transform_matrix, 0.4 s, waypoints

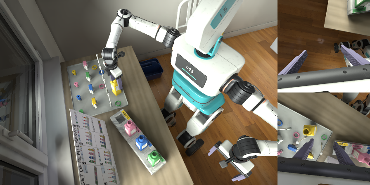R 418 -309 222, -4 0 -100, -1 100 0, 76. L 300 410 253, 0 0 -100, 0 -100 0, 128. Base. Camera 717 356 1168, -32 -46 -83, -80 60 -2
right matrix: -0.999 -0.013 -0.042 0.418 -0.013 1.000 0.003 -0.309 0.042 0.004 -0.999 0.222; gripper: 0.076
left matrix: 1.000 0.000 0.000 0.300 0.000 -1.000 -0.002 0.410 0.000 0.002 -1.000 0.253; gripper: 0.128
base: 0.000 0.000 0.000

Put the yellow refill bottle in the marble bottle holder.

right matrix: -1.000 -0.013 -0.001 0.394 -0.013 1.000 0.001 -0.387 0.001 0.001 -1.000 0.211
left matrix: 1.000 0.000 0.000 0.300 0.000 -1.000 -0.001 0.410 0.000 0.001 -1.000 0.253
